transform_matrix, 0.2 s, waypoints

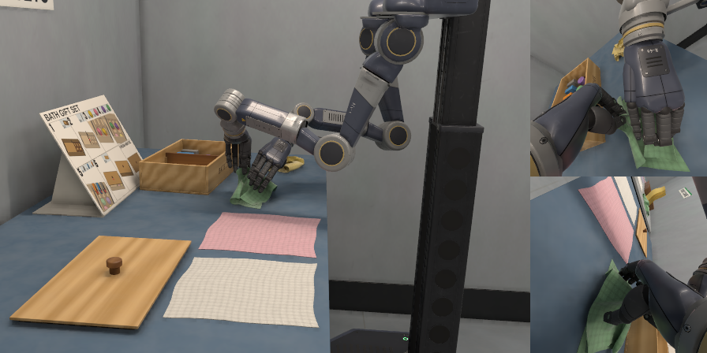R 407 23 43, 45 -2 -89, 15 99 5, 76, tips 15 1 125, 21 92 125, 4 92 125, -12 92 121, -27 91 108. L 464 15 84, -5 -5 -100, -1 100 -5, 0, tips 15 -40 124, 22 -51 126, 4 -52 125, -12 -47 122, -28 -49 109. Base. Camera 262 1563 475, 9 -96 -26, -100 -10 2
right matrix: -0.881 0.149 0.449 0.407 0.155 0.988 -0.024 0.023 -0.447 0.048 -0.893 0.043; gripper: 0.076; thumb: 0.015 0.001 0.125; index: 0.021 0.092 0.125; middle: 0.004 0.092 0.125; ring: -0.012 0.092 0.121; little: -0.027 0.091 0.108
left matrix: -0.999 -0.007 -0.049 0.464 -0.005 0.999 -0.048 0.015 0.049 -0.048 -0.998 0.084; gripper: 0.000; thumb: 0.015 -0.040 0.124; index: 0.022 -0.051 0.126; middle: 0.004 -0.052 0.125; ring: -0.012 -0.047 0.122; little: -0.028 -0.049 0.109
base: 0.000 0.000 0.000

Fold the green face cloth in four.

right matrix: -0.880 0.149 0.451 0.413 0.156 0.988 -0.023 0.022 -0.448 0.050 -0.892 0.035; index: 0.021 0.093 0.125; little: -0.028 0.094 0.108
left thumb: 0.020 -0.075 0.105; index: 0.018 -0.029 0.115; middle: 0.005 -0.043 0.120
